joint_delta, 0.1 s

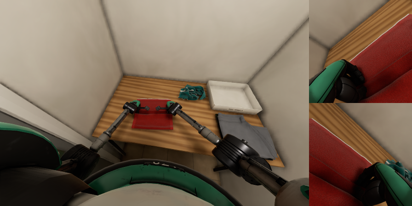R joints 35 6 -57 50 3 -38 50, 564 -28 16, 3 1 -100, 99 11 3, 6, tips 16 42 120, 21 61 124, 4 64 124, -13 63 121, -28 65 109. L joints 12 12 -18 71 -4 -42 30, 536 209 16, 4 1 -100, -99 -12 -4, 13, tips 15 -35 123, 21 -62 125, 4 -63 125, -13 -62 121, -28 -64 109. Torso joints 456. Base. Head 9 52. Camera 102 11 709, 60 9 -79, 15 -99 0

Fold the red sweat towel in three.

R503494500487502507498506t499494503i500500501m500500501r500497500l500497500 L504498499487500504500515t500509502i500495501m500496501r500494500l500494500 B500500500 E500500
